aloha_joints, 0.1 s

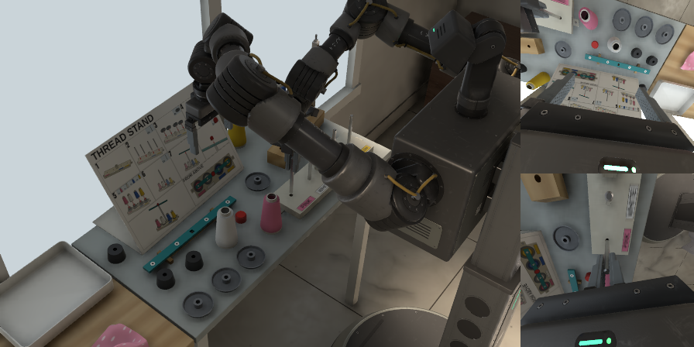R joints 110 -12 -112 91 -63 19 -90, 453 69 133, 0 0 -100, -97 -24 0, 9. L joints 135 26 -127 92 -74 38 148, 545 274 319, 0 0 -100, 0 100 0, 110. Torso joints 661. Camera -303 1138 1309, 46 -57 -68, -78 -63 0
[2.350, 0.458, -2.224, 1.614, -1.296, 0.671, 2.589, 1.00, 1.927, -0.208, -1.952, 1.595, -1.105, 0.334, -1.574, 0.08, 0.661]

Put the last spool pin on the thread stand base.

[2.350, 0.458, -2.224, 1.613, -1.296, 0.671, 2.589, 1.00, 1.921, -0.209, -1.956, 1.592, -1.103, 0.329, -1.575, 0.00, 0.661]
